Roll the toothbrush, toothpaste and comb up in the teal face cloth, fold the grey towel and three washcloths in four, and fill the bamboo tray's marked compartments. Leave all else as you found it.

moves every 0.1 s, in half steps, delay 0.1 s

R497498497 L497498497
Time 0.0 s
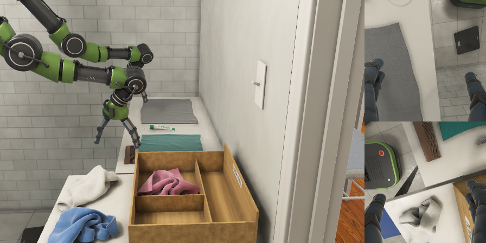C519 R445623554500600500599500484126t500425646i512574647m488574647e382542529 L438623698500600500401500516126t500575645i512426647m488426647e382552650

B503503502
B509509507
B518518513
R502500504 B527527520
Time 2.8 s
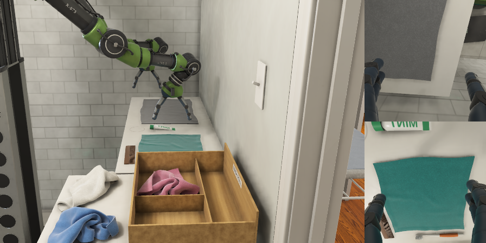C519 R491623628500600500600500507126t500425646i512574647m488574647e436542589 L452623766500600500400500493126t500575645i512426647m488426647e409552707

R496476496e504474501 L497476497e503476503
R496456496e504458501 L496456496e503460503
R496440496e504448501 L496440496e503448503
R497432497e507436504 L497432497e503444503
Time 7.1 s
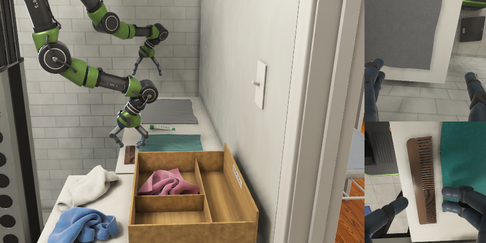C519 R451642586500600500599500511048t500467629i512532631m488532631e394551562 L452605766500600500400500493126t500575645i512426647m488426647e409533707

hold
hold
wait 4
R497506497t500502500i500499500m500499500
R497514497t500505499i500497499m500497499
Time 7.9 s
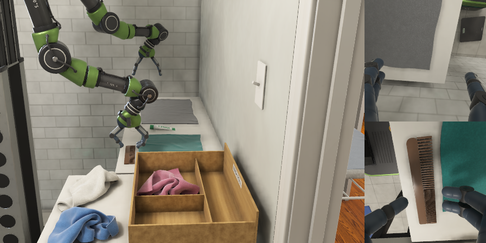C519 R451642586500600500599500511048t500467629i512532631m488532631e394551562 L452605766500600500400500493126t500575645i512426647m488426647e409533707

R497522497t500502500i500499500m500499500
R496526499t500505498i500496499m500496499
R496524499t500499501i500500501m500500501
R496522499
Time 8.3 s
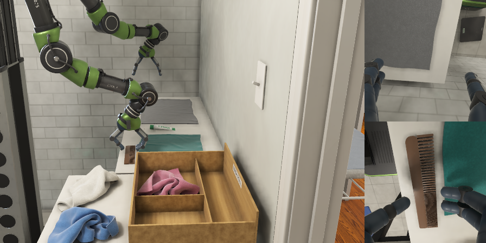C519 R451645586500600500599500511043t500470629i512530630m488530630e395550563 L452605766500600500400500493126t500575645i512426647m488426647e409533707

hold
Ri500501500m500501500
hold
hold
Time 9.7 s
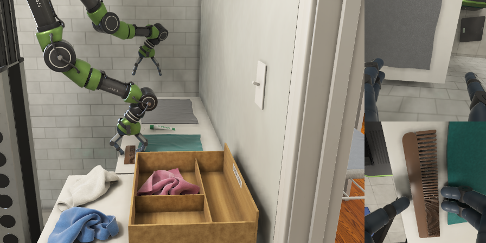C519 R451650586500600500599500511044t500469630i512530631m488530631e398550564 L452605766500600500400500493126t500575645i512426647m488426647e409533707

hold
hold
hold
hold
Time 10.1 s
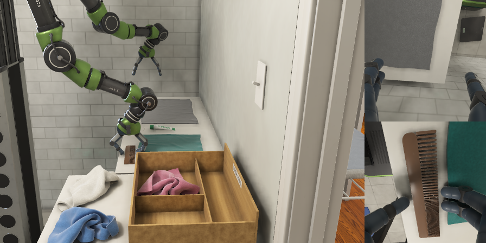C519 R451650586500600500599500511045t500469630i512530631m488530631e397550564 L452605766500600500400500493126t500575645i512426647m488426647e409533707

hold
R497500497
hold
R497502497
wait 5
Rt500505500i500495500m500495500
hold
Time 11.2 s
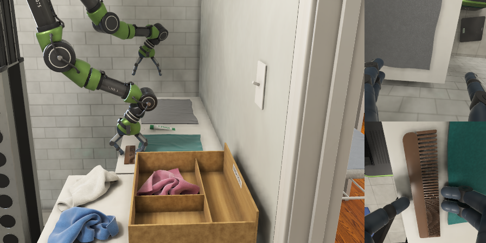C519 R451650586500600500599500511044t500469630i512530631m488530631e397550564 L452605766500600500400500493126t500575645i512426647m488426647e409533707

Rt500505500i500495500m500495500
Rt500505500i500495500m500495500
R501500499500500500500t500505500i500495500m500495500
Rt500502500i500495500m500495500
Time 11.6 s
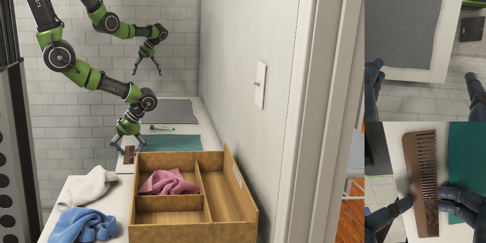C519 R450650586500600500599500511032t500475629i512524631m488524631e397550564 L452605766500600500400500493126t500575645i512426647m488426647e409533707

Rt500502499i500498499m500498499
R497502497t500505498i500497499m500497499
hold
hold
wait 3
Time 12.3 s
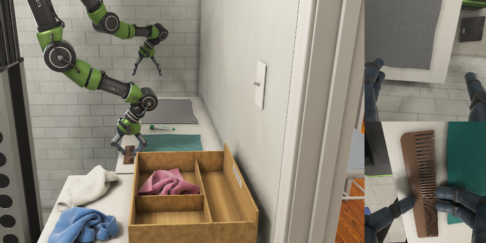C519 R451650586500600500599500511029t500477629i512523631m488522631e398550564 L452605766500600500400500493126t500575645i512426647m488426647e409533707

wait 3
R497492497
R497484497
R499478499
R499476499
R499476499
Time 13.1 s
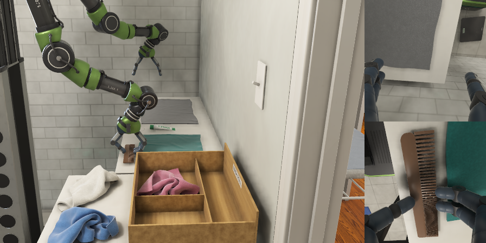C519 R451648586500600500599500511029t500477629i512523631m488522631e396550563 L452605766500600500400500493126t500575645i512426647m488426647e409533707

R497478497
R497484497
hold
R499496499
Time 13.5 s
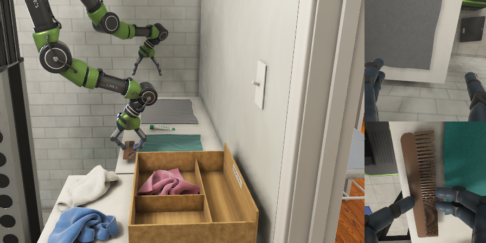C519 R451644586500600500599500511029t500477629i512523631m488522631e394551563 L452605766500600500400500493126t500575645i512426647m488426647e409533707

hold
hold
R506494505501506501500 L499506489501496493500t500491500i500509500m500509500
R515488511501514501500 L503514479501492484500t500488500i500512500m500512500
R523484516500522500500 L505522467502488477500t500489500i500511500m500511500
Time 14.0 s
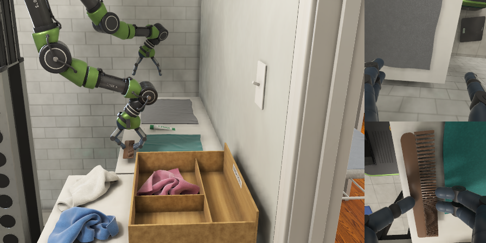C519 R451644586500600500600500510029t500477629i512523631m488522631e394551563 L452605766501600500400501493126t500573646i512428647m488428647e408533707

R528482517500526500500 L508526461503484476500t500489500i500511500m500511500
R528484520500530500500 L511530456505482477500t500489500i500511500m500511500
R529486521501532499500 L512530451503480481500t500489500i500511500m500511500
R531490523501534499500 L516532444502476486500t500489500i500511500m500511500
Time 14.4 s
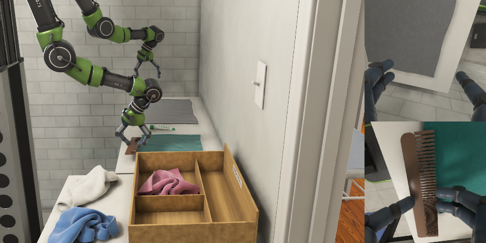C519 R455641589500600500600500496029t500477629i512523631m488522631e398550564 L454610760514599502402514484097t500558646i512444647m488444647e403539701

R532494521501536499500 L518532435501474490500t500489500i500511500m500511500
R535494524501540501500 L521534427501470493500t500489500i500511500m500511500
R535496524501542501500 L523534421501468496500t500489500i500511500m500511500
R537496525500544500500 L526534415501464496500t500499500i500501500m500501500
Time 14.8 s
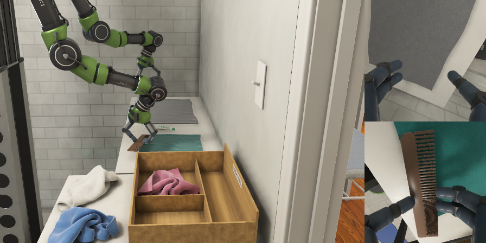C519 R461640594500600500597500475029t500477629i512523631m488522631e403548565 L457616750520598506407521470070t500544646i512457647m488457647e399543695

R535496524501544499500 L527534411501462496500t500491498i500507499m500507499
R537496525501546499500 L527534405501458496500t500497500i500504500m500504500
R535496524501546499500 L526534400501458496500t500495500i500505500m500505500
R535496524500546500500 L528532395500456497500t500491499i500507499m500507499
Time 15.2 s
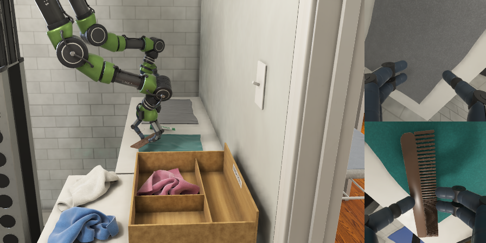C519 R468639598500600500587500450029t500477629i512523631m488522631e408546566 L462622736519597512416523450054t500536645i512464646m488464646e397545688

R535496524500546500500 L526532394500454497500t500479495i500515497m500515497
R535498521501546499500 L525528393499454499500t500501500i500500501m500500501
R535498521501544499500 L522526393499454499500i500496501m500496501
R534498520501542499500 L519522393499456499500i500493501m500493501
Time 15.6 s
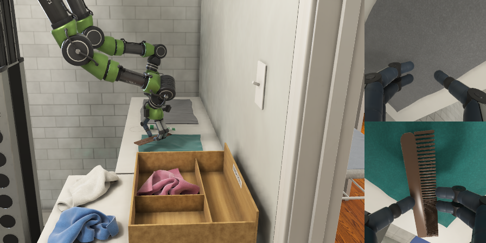C519 R474639603500600500570500428029t500477629i512523631m488522631e412545567 L467628718516597518433524430032t500523643i512474645m488474645e396547681

R534498520501542499500 L515520395497458500500
R535500521501540499500 L513516396496458502500
R534502520500540500500 L513512396492458503500
R533504517500538500500 L514510399487460505500
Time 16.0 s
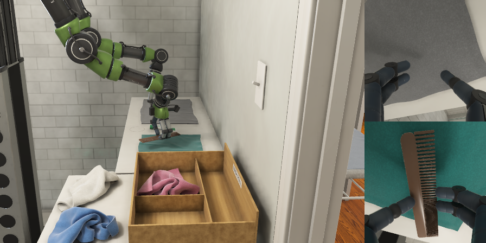C519 R480639606500600500550500413029t500477629i512523631m488522631e415543568 L471632700511597521453523415049t500534645i512467646m488467646e395548676

R532506515501538499500 L511510402485460505500
R528508514501534499500 L510508406483462504500
R526508513501532499500 L510508409482464502500
R520510510500528500500 L507508415483466501500
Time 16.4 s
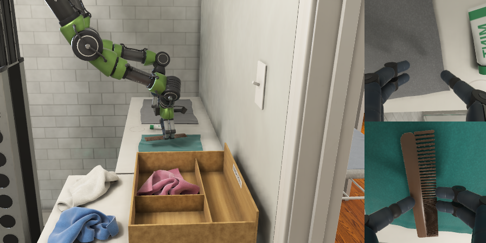C519 R486640609500600500529500404029t500477629i512523631m488522631e420541570 L473634683503599515474516405050t500534645i512467646m488467646e395548673

R516510509500524500500 L506510419483468501500
R513512506500520500500 L505512426486470501500
R509514505501516499500 L504514433487472499500
R507520504501512499500 L503516440489474501500
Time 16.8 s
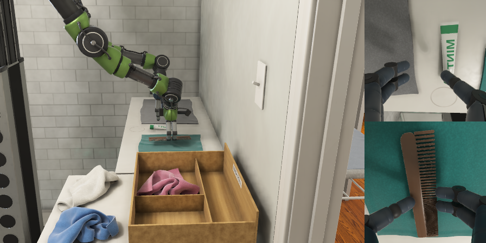C519 R490643611500600500513500401029t500477629i512523631m488522631e425537572 L475636667500600506495506400050t500534645i512467646m488467646e395548670

R501524501500508497500 L500518449490478499500
R500516500499506499500 L498512466493486499500
hold
hold
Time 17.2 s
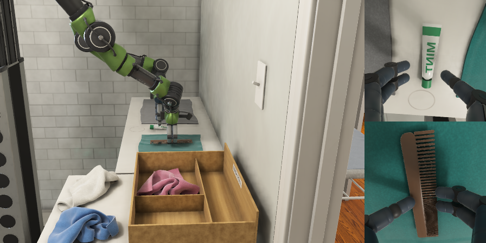C519 R491647612500600500508500400029t500477629i512523631m488522631e430534574 L476638659500600501507501400050t500534645i512467646m488467646e395549669

hold
L499498499
hold
hold
hold
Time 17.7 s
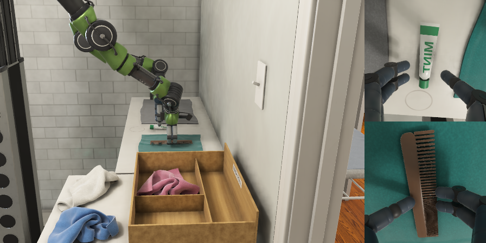C519 R491647612500600500507500400029t500477629i512523631m488522631e430533574 L475639659500600500507500400050t500534645i512467646m488467646e395549669

R496494499
hold
hold
hold
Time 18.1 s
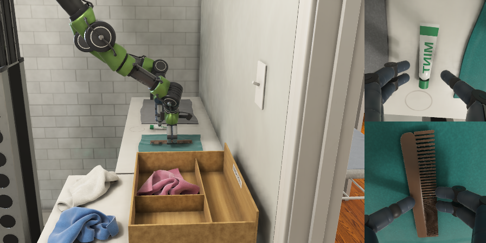C519 R491647612500600500508500400029t500477629i512523631m488522631e429534574 L476639659500600500507500400050t500534645i512467646m488467646e395549669

hold
L499498499
hold
R497498500
R497500500
R497502500
R496502499
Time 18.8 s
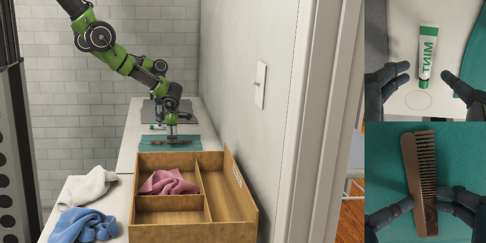C519 R491647612500600500507500400029t500477629i512523631m488522631e431533574 L476639659500600500507500400050t500534645i512467646m488467646e395549669

R496502499
R496502499e534468510
R497500497e536468511
R496498496e520482505
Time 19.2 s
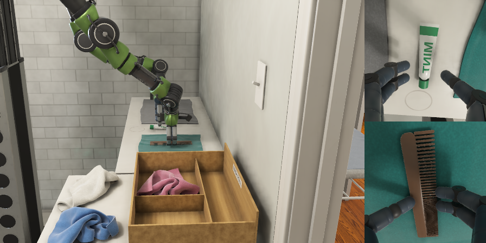C519 R490648612500600500507500400029t500477629i512523631m488522631e433531575 L476639659500600500507500400050t500534645i512467646m488467646e395549669

Re501500499
R494498497
hold
hold
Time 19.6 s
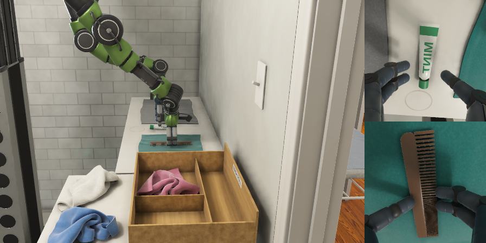C519 R491648612500600500507500400029t500477629i512523631m488522631e435529576 L476639659500600500507500400050t500534645i512467646m488467646e395549669

hold
R496496499t500502499i500499499m500499499e494508497 L499502499
Rt500499500i500499500m500499500e488512495 L499506499
Rt500498500i500502500m500502500 L500510500
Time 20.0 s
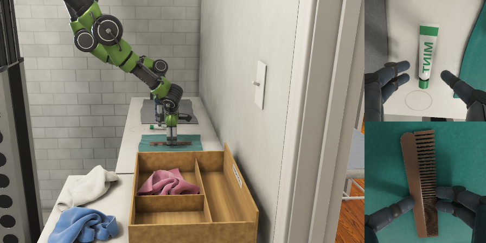C519 R490648612500600500507500400029t500477629i512523631m488523631e435529576 L476639659500600500507500400050t500534645i512467646m488467646e395549669

Rt500497500i500503500m500503500 L500514500
Rt500496500i500505500m500505500 L500516500
Rt500496500i500505500m500505500 L500516500
Rt500497500 L500516500
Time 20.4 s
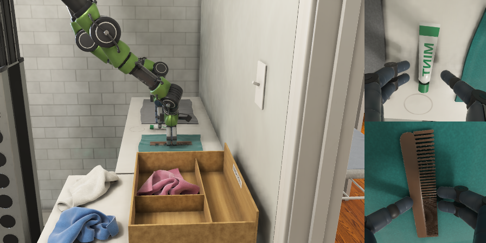C519 R490648612500600500507500400036t500473629i512526631m488526631e434530575 L476642659500600500507500400050t500534645i512467646m488467646e396548669

L500516500
L500514500
R496494499 L500510500
L500506500
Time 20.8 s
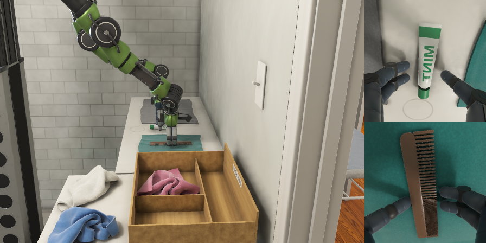C519 R490648612500600500507500400041t500471629i512529631m488529631e434530575 L476645659500600500507500400050t500534645i512467646m488467646e399548669

hold
hold
hold
R499480499 Lt500496500i500504500m500504500
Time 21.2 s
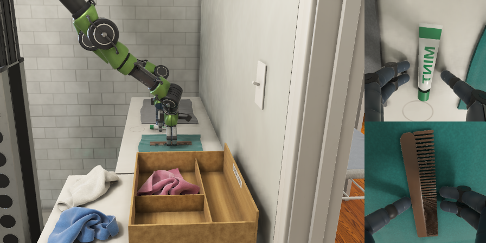C519 R490648612500600500507500400041t500471629i512529631m488529631e432532575 L476645659500600500507500400050t500534645i512467646m488467646e400547670

R499462499 Lt500495500i500505500m500505500
R500448492 Lt500495500
R502444483 Lt500495500i500505500m500505500
R511442461 Lt500495500i500505500m500505500
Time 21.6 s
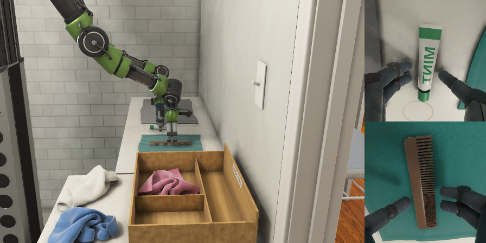C519 R491642611500600500507500400041t500471629i512529631m488529631e424538572 L476645659500600500507500400041t500529645i512472646m488472646e400547670

R518444438 Lt500495500i500505500m500505500
R527450414 Lt500495500i500505500m500505500
R531458401 Lt500495500i500505500m500505500
R530472395 Lt500495500i500505500m500505500
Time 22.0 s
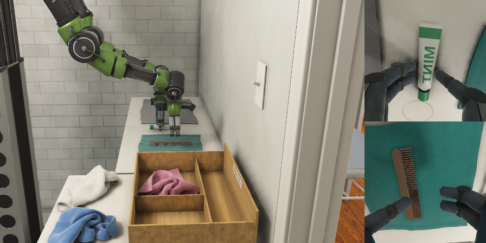C519 R495632598501600500507500400041t500471629i512529631m488529631e418542565 L476645659500600500507500400027t500522645i512478646m488478646e400547670

R528484401 Lt500495500i500505500m500505500
R527492408 Lt500495500i500505500m500505500
R523496415 Lt500499500i500501500m500501500
R519498425 Lt500497499i500503499m500502499
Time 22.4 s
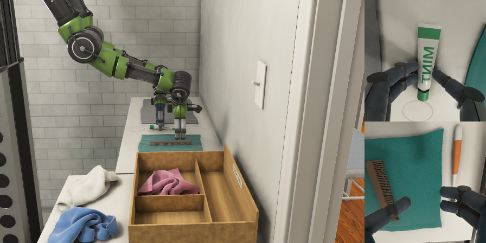C519 R500631584500600500507500400041t500471629i512529631m488529631e420541561 L476645659500600500507500400022t500520646i512481647m488481647e400547670

R517498434 Lt500493497i500505498m500505498
R510498453 Lt500492497i500506498
Lt500492497i500507498m500506498
hold
